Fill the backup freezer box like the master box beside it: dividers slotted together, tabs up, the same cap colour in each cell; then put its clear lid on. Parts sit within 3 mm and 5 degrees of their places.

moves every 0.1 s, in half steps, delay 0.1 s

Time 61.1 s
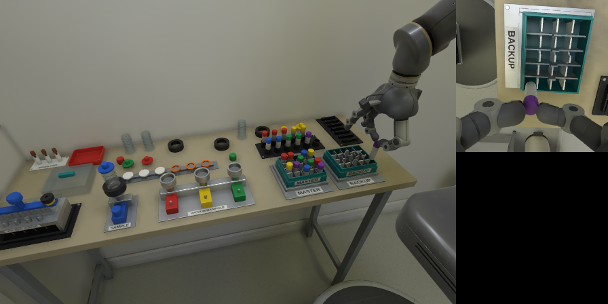C539 R601611393502600501480499598010t500481658i530600673m500515660r470600673e619472325

R500538500
R500540500
R500538500
R502524500
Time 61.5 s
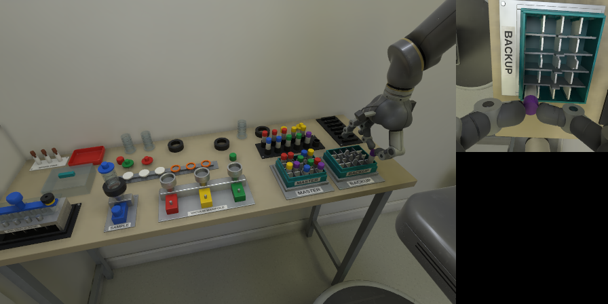C539 R601619393502600501481499598010t500481658i530600673m500515660r470600673e613473331

hold
hold
hold
Rt500502499m500496498
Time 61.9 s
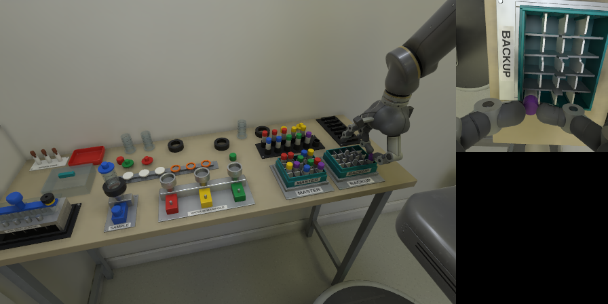C539 R601622393502600501480499598010t500481658i530600673m500515660r470600673e611474334

Rt500501500m500499500
Rt500499500m500501500
Rt500498500m500502500
Rt500496500m500504500
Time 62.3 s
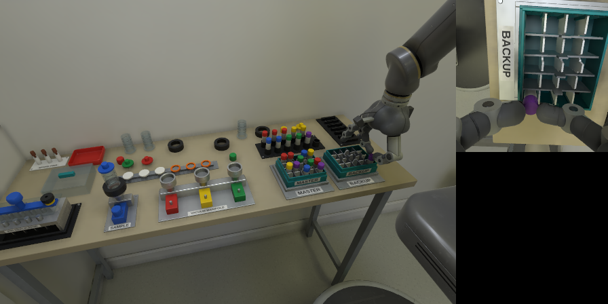C539 R601622393502600501481499598011t500481658i530600673m500515660r470600673e611474334

Rt500498500i500511494m500504500r500511494
Ri500517489r500517489
Ri500518488r500518488
R498498502i500513491r500512491
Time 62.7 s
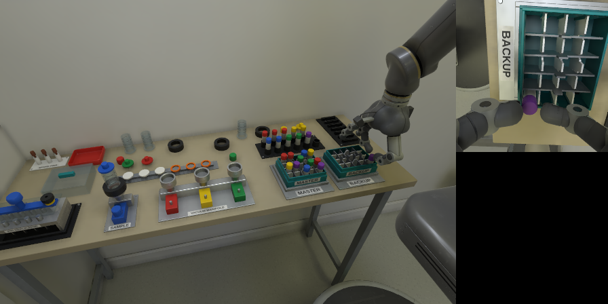C539 R601622393502600501481499598017t500478658i530613666m500519660r470613666e611474334

R490484507500504500500i500508494r500508494
R477470519500508502500i500504496r500505496
R451476545500514502500i500502498e471508512
R426490568498520500500
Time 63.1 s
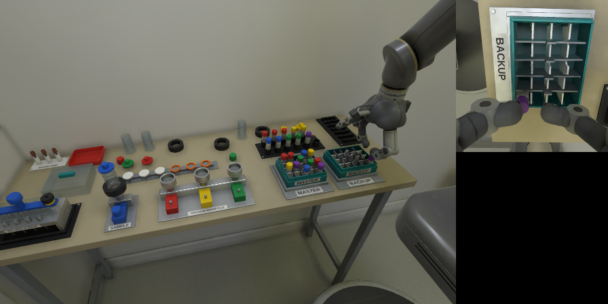C539 R597618396501600501485499599018t500478658i530623658m500519660r470624658e612474332

R411498579498524500500
R411498577500526502500
R413500577500526502500
R413504575500526502500
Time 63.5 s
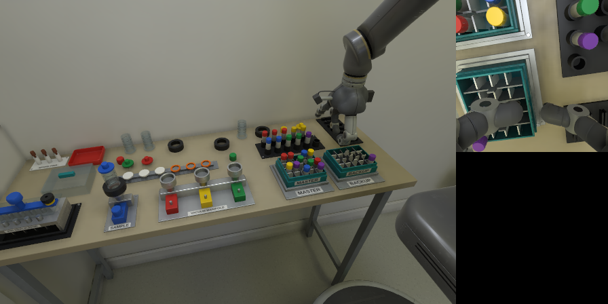C539 R579617413501600500504500600018t500478658i530624657m500519660r470624658e598479342

R424514568502522502500
R443520553502518502500
R470524528
R491524510502502502500
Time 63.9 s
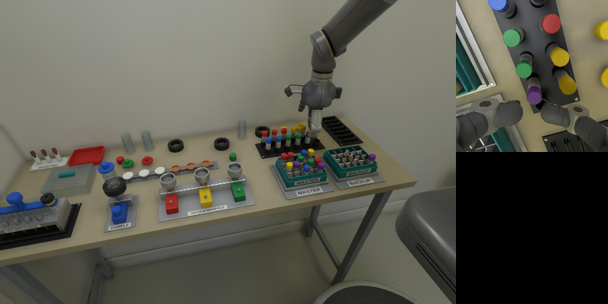C539 R563620426501600499519501598018t500478658i530624657m500519660r470624658e585488352

R502514500
hold
hold
hold
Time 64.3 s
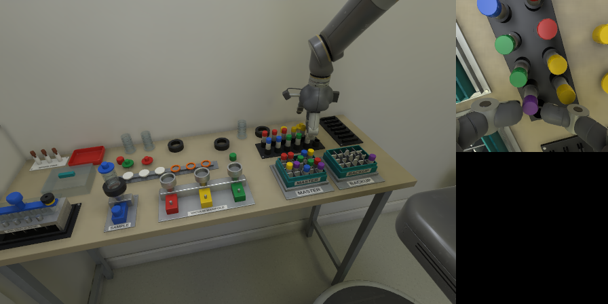C539 R563623427500600500519500598018t500478658i530624657m500519660r470624658e583490354

Rt500505500m500495500
hold
Rt500505500m500495500
Rt500504500m500495500
Rt500500499m500497498
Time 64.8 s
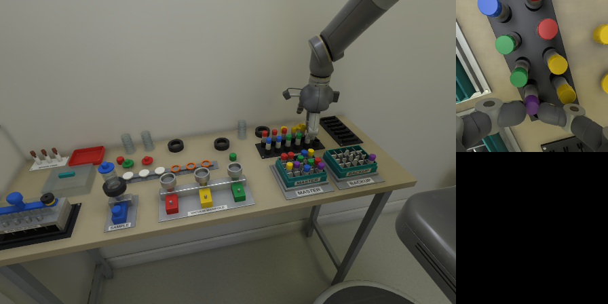C539 R563623427500600500519500598011t500482658i530624657m500516660r470624658e583490354

R500502500t500501498i500494505m500495497r500495504
R500492500i500493506r500493506
R500470500t500504498i500492506m500494498r500492506
R506448492i500492506m500495498r500492506
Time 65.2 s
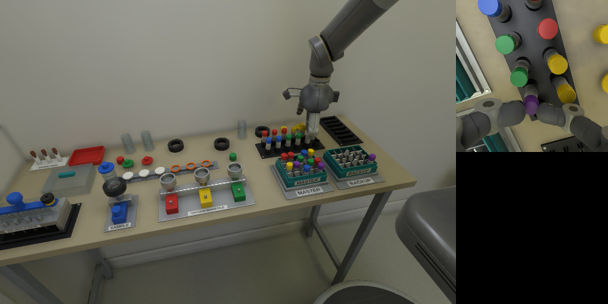C539 R563622427500600500519500598010t500481658i530620661m500515660r470620661e584490354

R515434479i500492506r500492506
R531438454i500492505r500492505
R551456425i500492505r500492505
R564478406i500492505r500493504
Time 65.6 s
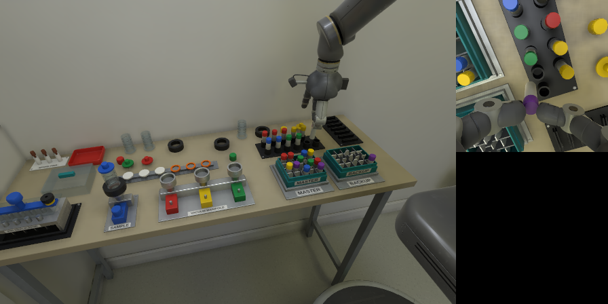C539 R567610421500600500519500598010t500481658i530610668m500515660r470610668e591482345

R568494400i500493504r500493504
R559506411
R546512431
R529512458
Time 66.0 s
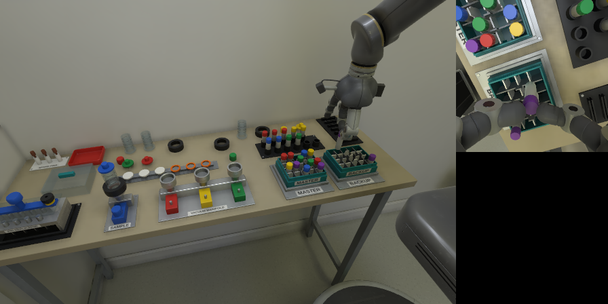C539 R580607401499600501519499598010t500481658i530602673m500515660r470602673e608474331

R511506483
hold
hold
R500504500500500498500
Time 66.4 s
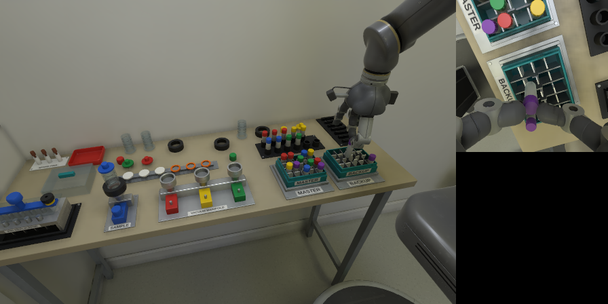C539 R584609395500600500520500598010t500481658i530601673m500515660r470601673e612473328

R502508500502500496500
R500516500
R500526500
R500534500
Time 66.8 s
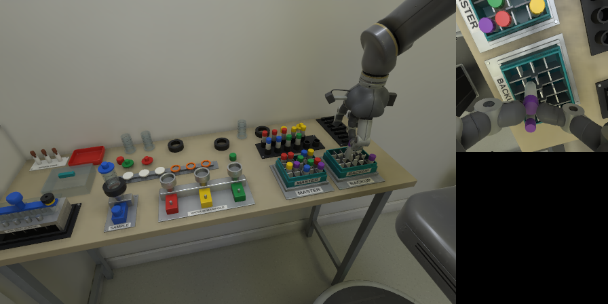C539 R584611395502600501520499598010t500481658i530601673m500515660r470601673e610473329

R500538500
R500540500e467510518
R502538500e467510518
R500524500
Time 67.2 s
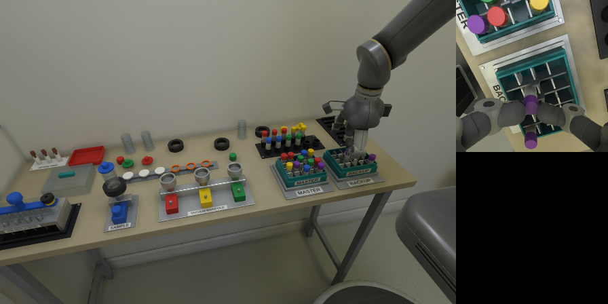C539 R584619395502600501519499598010t500481658i530601673m500515660r470601673e603475333

hold
hold
hold
Rt500503499m500496498
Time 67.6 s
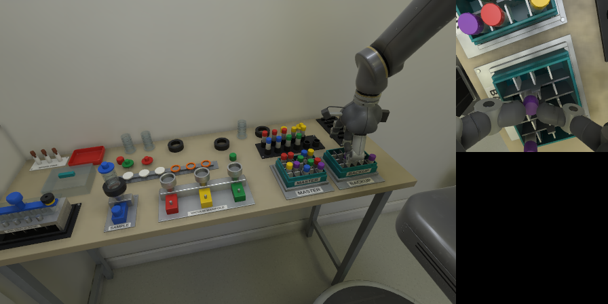C539 R584622395502600501519499598010t500481658i530601673m500515660r470601673e601476335

Rt500501499m500499499
Rt500499500m500501500
Rt500498500m500502500
Rt500496500m500504500
Ri500503498m500504500r500503498
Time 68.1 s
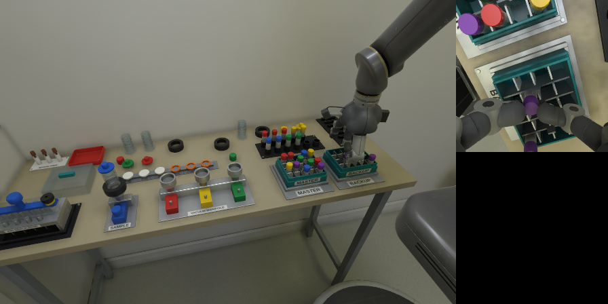C539 R584622395502600501519499598012t500481658i530601673m500516660r470601673e601476335

Rt500498500i500513492r500513492
Ri500516490r500516490
R500498502i500514490r500516489
R489482509i500511492r500511491
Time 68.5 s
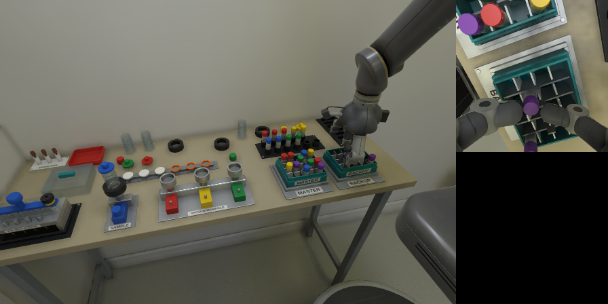C539 R584622395502600501519499598018t500478658i530612667m500519660r470612667e601476335

R474470525i500508494r500507494
R447476553500500502500t500501500i500505496r500504496
R423490578r500503498
R413498589
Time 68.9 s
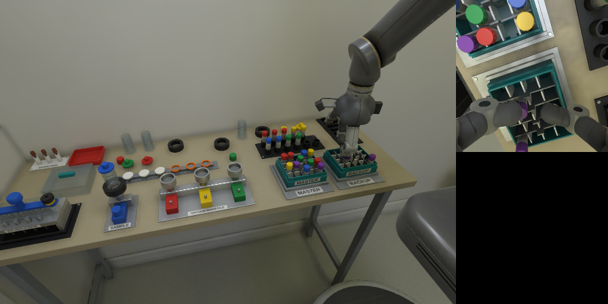C539 R578618401501600501519499598019t500478658i530624658m500519660r470623658e599477336

R413502587498500502500i500502498
R423508578i500502498
R436518564
R462524538
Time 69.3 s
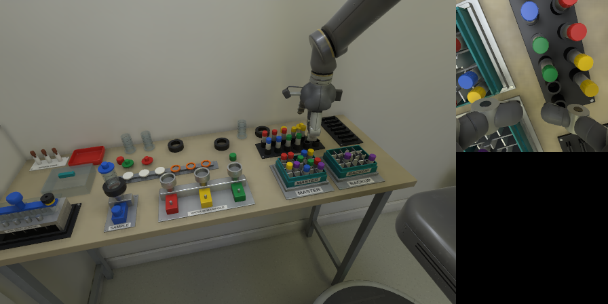C539 R559618420501600499520501598018t500478658i530623659m500520660r470625657e584487348

R487526513i500503497
R502516500
hold
R502500500
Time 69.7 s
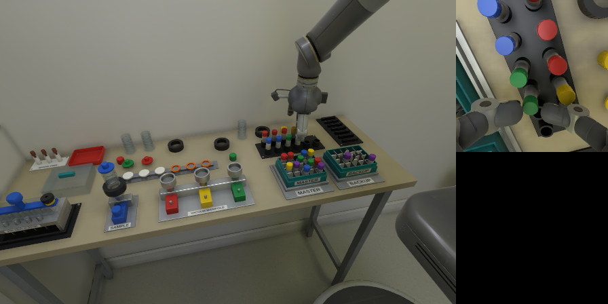C539 R554623425500600499520500598018t500478658i530623659m500520660r470625657e580492353

hold
R500500500
hold
Rt500505500i500502498m500495500
hold
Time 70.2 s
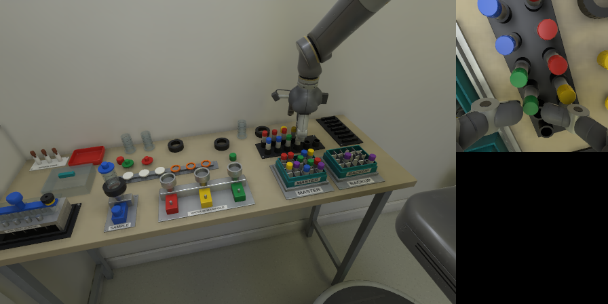C539 R554623425500600500520500598018t500478658i530622659m500519660r470625657e580491353

Rt500505500m500495500
Rt500504500m500495500
Rt500500499m500497498
Rt500501497i500499501m500494496r500496504
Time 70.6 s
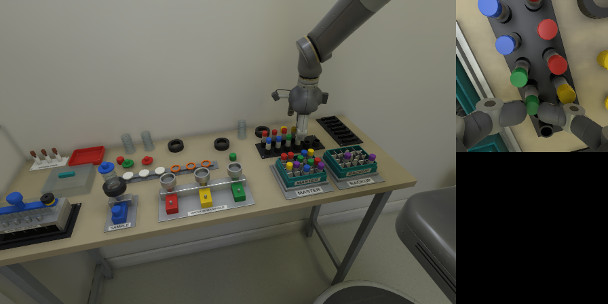C539 R554623425500600500520500598010t500482659i530621660m500516661r470625657e580491353

R500490500i500495504r500492507
R500470500t500504498i500493505m500494498r500491507
R506446496i500494505m500495498r500492506
R515430491i500492505r500494505
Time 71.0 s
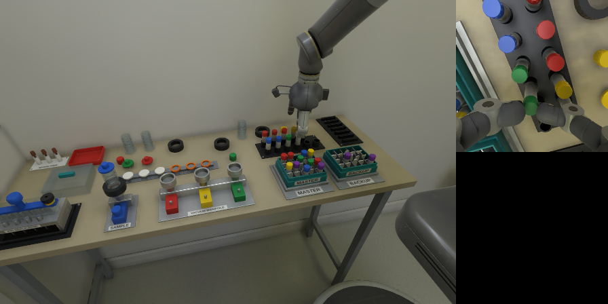C539 R554618425500600500520500598010t500481658i530615665m500515660r470616664e581490352

R538430474i500493505r500492505
R567442454
R590462441i500495503
R600484434i500497502r500495503
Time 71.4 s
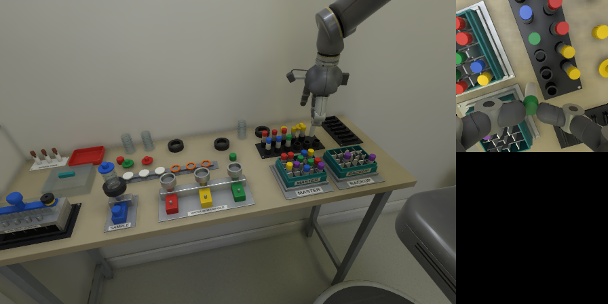C539 R565605418500600501520499598010t500481658i530608670m500515660r470607670e592481342

R602498432i500498501r500494503
R602502432i500498501
R592506439
R569512452
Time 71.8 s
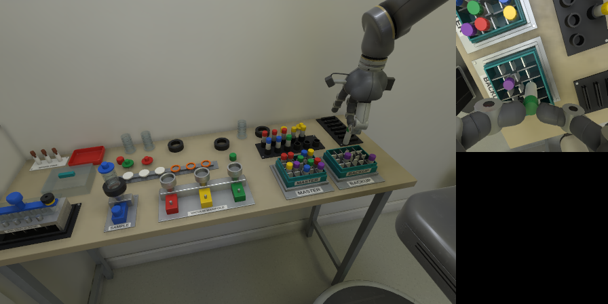C539 R587604403499600501520500598010t500481658i530604672m500515660r470601673e610473330

R542512470i500498501r500499501
R517506489
hold
Ri500498501
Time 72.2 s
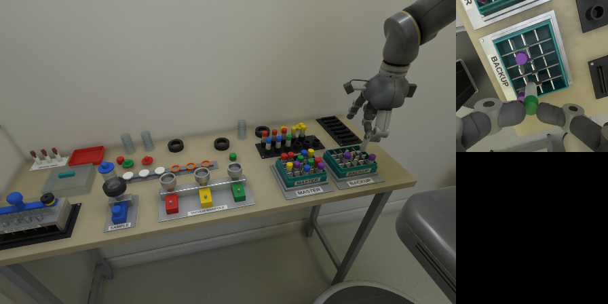C539 R595605397500600500520500598010t500481658i530603673m500515660r470600674e618472325

hold
R500506500
R498518500498500498500
R498526500
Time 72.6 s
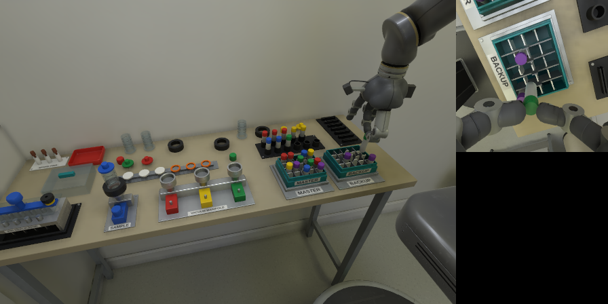C539 R595607397500600500520500598010t500481658i530601673m500515660r470600674e617472326

R500526500
R502524498
R500524498
R498526500
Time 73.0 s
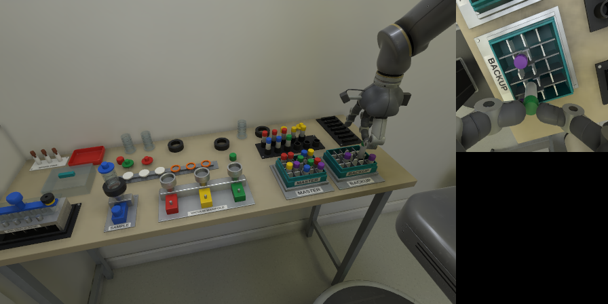C539 R595612397501600499520501598010t500481658i530601673m500515660r470600674e612473330

R500532500
R502536500
R500534500e469510520
R500526500
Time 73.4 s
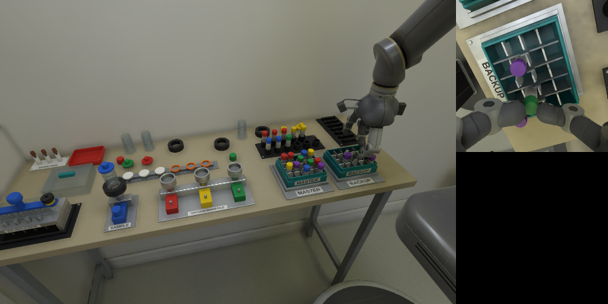C539 R595620397501600499520501598010t500481658i530601673m500515660r470600674e607475335

hold
hold
R500500500
hold
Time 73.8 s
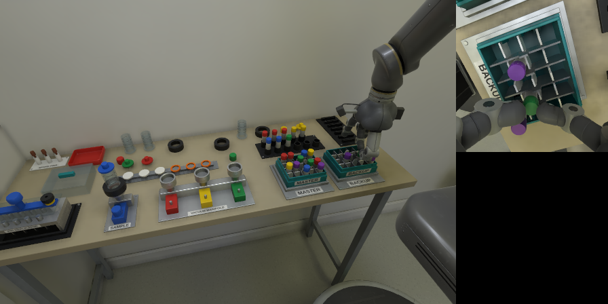C539 R595622397501600499520501598010t500481658i530601673m500515660r470600674e604476337

hold
Rt500503498i500499500m500496498
Rt500501499m500499499
Rt500499500i500501500m500501500
Rt500497500i500501500m500502500
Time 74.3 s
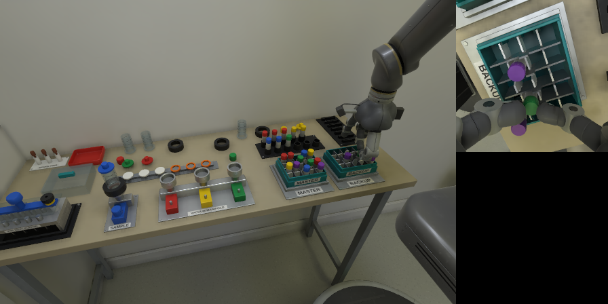C539 R595622397501600499520501598010t500481658i530600674m500515660r470600674e604476337

Rt500496500m500504500
Rt500497500i500507496m500504500r500508495
Ri500514491r500516490
Ri500515490r500516490
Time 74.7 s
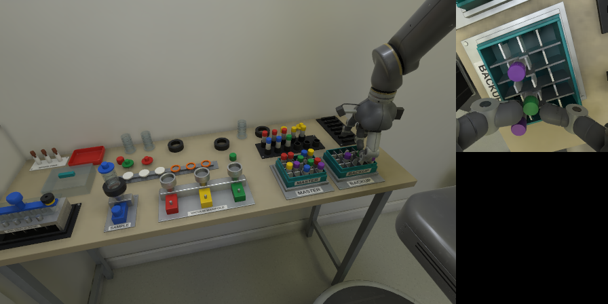C539 R595622397501600499520501598017t500478658i530605671m500519660r470604672e604476337

R498496502i500513490r500514490
R486482507i500510492r500510492
R469470516i500507494
R436476534t500501500
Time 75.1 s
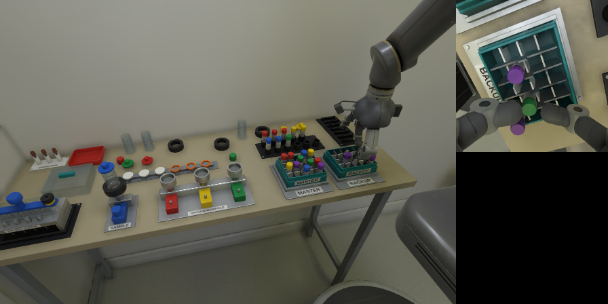C539 R592619399501600499520501598019t500478658i530622660m500519660r470622660e604476336

R405490550i500502498r500502498
R390498558500500500500
R388500557
R390500558502500502500
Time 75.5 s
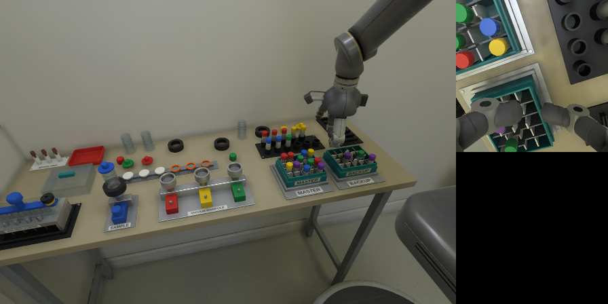C539 R572617409501600499520501598018t500478658i530624657m500519660r470624657e595479340

R392504558
R403510552
R421518541
R457526523
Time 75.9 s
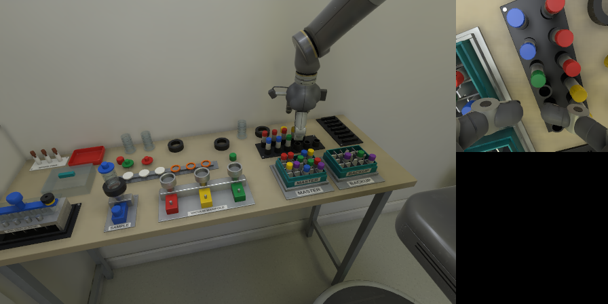C539 R549619421501600499520501598018t500478658i530624657m500519660r470625657e580489348

R487528509
R502516502
hold
hold
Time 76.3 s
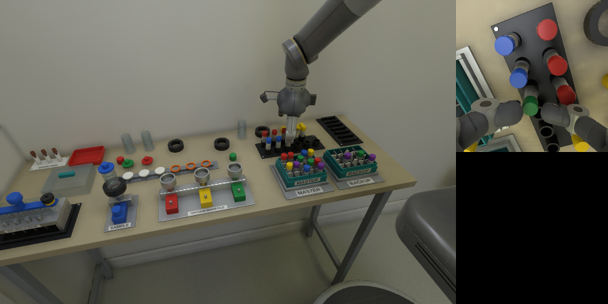C539 R545623423501600499520500598018t500478658i530624657m500519660r470625657e575493352

hold
Rt500504500m500495500
Rt500505500
Rm500495500
Rt500504500m500495500
